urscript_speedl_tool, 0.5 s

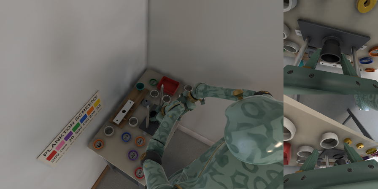R 213 999 550, -52 85 -10, 19 0 -98, 74. L 64 986 499, -46 85 27, -52 0 -86, 56. Base. Camera 1051, -1 83 55, 100 1 0

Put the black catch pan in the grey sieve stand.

speedl(in_tool([0.000, 0.000, 0.000, 0.00, 0.00, 0.00]), a=5) # right
rq_move(83) # right
speedl(in_tool([0.022, -0.001, 0.035, 0.00, 0.00, 0.00]), a=5) # left
rq_move(134) # left
set_base([0.000, 0.000, 0.000])
